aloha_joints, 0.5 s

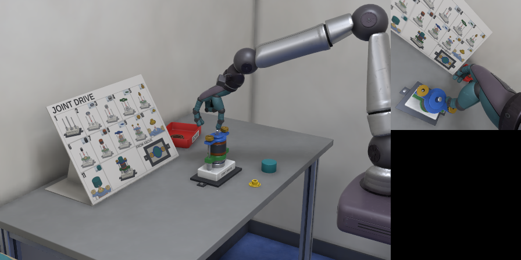R joints 36 24 52 96 -41 37 33, 596 50 157, -1 0 -100, 100 2 -1, 51, tips 19 15 124, 24 81 125, 6 81 125, -10 40 66, -21 39 60. Torso joints 602. Base. Camera -253 1469 749, 50 -79 -35, -84 -54 0
[0.632, 0.421, 0.916, 1.678, -0.707, 0.637, 0.572, 0.53, 0.019, 0.015, 0.124, 0.024, 0.081, 0.125, 0.006, 0.081, 0.125, -0.010, 0.040, 0.066, -0.021, 0.039, 0.060, 0.602, 0.000, 0.000, 0.000]

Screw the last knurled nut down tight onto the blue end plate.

[1.056, 0.534, 1.302, 1.759, -0.485, 0.628, -0.080, 0.55, 0.015, 0.013, 0.124, 0.024, 0.081, 0.125, 0.006, 0.081, 0.125, -0.010, 0.040, 0.065, -0.021, 0.039, 0.060, 0.602, 0.000, 0.000, 0.000]
